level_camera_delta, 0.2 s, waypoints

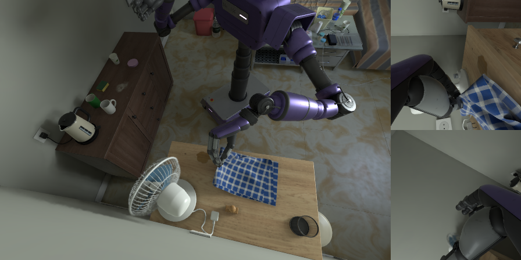R -246 449 988, 39 -17 -90, -91 5 -41, 168, tips 26 -18 216, 37 182 218, 7 183 219, -22 184 213, -49 181 180. L 31 880 286, -15 61 -78, 99 9 -12, 0, tips 24 -78 216, 29 -101 222, 6 -86 218, -22 -88 213, -48 -92 191. Camera 992, -9 88 47, 99 11 0

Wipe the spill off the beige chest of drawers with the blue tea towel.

R500500500500500500500 L431494552499501502500t508455478i505537486m502512494r500499500l500499500
